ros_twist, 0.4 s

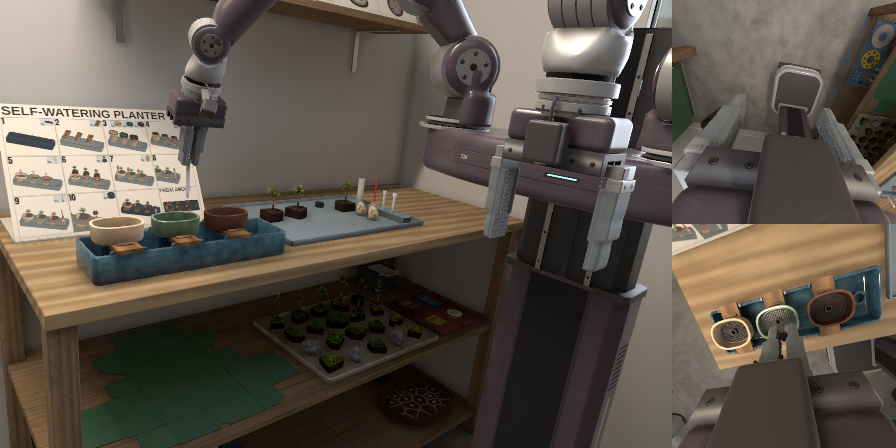R 428 -525 212, 1 -28 -96, -100 8 -4, 11. L 379 167 251, 0 0 -100, 0 -100 0, 94. Base. Camera 850 383 380, -65 -71 -27, -76 65 10

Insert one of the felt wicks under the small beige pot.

right_twist: {linear: {x: 0.256, y: 0.007, z: 0.003}, angular: {x: -0.18, y: 0.05, z: 0.64}}
right_gripper: {position: 0.010}
left_twist: {linear: {x: 0.000, y: 0.000, z: 0.000}, angular: {x: 0.00, y: 0.00, z: 0.00}}
left_gripper: {position: 0.094}
cmd_vel: {linear: {x: 0.000, y: 0.000}, angular: {z: 0.000}}
